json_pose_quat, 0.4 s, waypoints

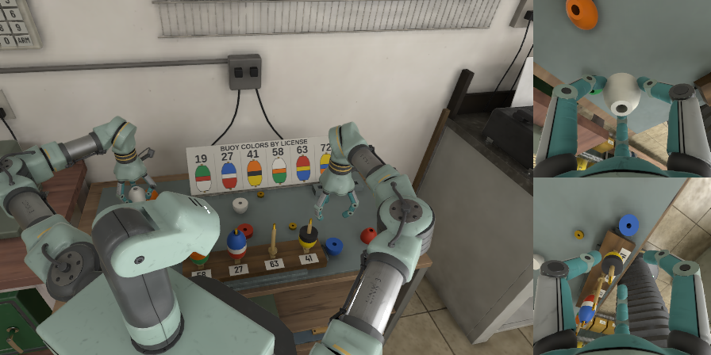R 602 -28 217, 0 0 -100, -73 -68 0, 68, tips 0 -42 146, 36 21 147, -36 21 147. L 372 541 150, 0 1 -100, 54 -84 -1, 48, tips 0 32 146, 28 -16 146, -28 -16 146. Base. Camera -85 -223 890, 66 40 -63, 54 -84 3
{"right": {"position": [0.602, -0.028, 0.217], "rotation": [0.001, -0.917, 0.400, 0.000], "gripper": 0.068, "thumb": [0.000, -0.042, 0.146], "index": [0.036, 0.021, 0.147], "middle": [-0.036, 0.021, 0.147]}, "left": {"position": [0.372, 0.541, 0.150], "rotation": [0.004, -0.959, -0.283, -0.001], "gripper": 0.048, "thumb": [0.000, 0.032, 0.146], "index": [0.028, -0.016, 0.146], "middle": [-0.028, -0.016, 0.146]}, "base": [0.000, 0.000, 0.000]}

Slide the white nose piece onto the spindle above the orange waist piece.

{"right": {"position": [0.630, -0.054, 0.100], "rotation": [0.000, -0.976, 0.219, 0.000], "gripper": 0.067, "thumb": [0.000, -0.041, 0.146], "middle": [-0.035, 0.021, 0.147]}, "left": {"position": [0.349, 0.383, 0.197], "rotation": [-0.001, -0.924, -0.382, 0.000], "gripper": 0.033, "thumb": [0.000, 0.010, 0.137], "index": [0.000, 0.000, 0.132], "middle": [-0.001, 0.000, 0.132]}}
